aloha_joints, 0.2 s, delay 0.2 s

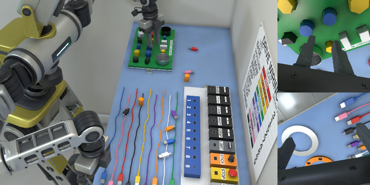R joints 101 72 -91 115 -83 97 -136, 380 -315 982, 0 0 -100, 0 100 0, 110. L joints 92 108 -92 126 91 -78 -11, 294 427 923, 19 -8 -98, 48 88 2, 31. Torso joints 377. Base. Camera 680 -759 1800, -26 68 -69, 93 36 0
[1.605, 1.892, -1.613, 2.195, 1.581, -1.365, -0.197, 0.28, 1.766, 1.251, -1.590, 2.007, -1.444, 1.695, -2.379, 1.00, 0.377, 0.000, 0.000, 0.000]

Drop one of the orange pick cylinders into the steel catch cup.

[1.568, 1.448, -1.558, 1.993, 1.561, -1.470, -0.164, 0.31, 1.766, 1.251, -1.591, 2.007, -1.445, 1.695, -2.379, 1.00, 0.377, 0.000, 0.000, 0.000]
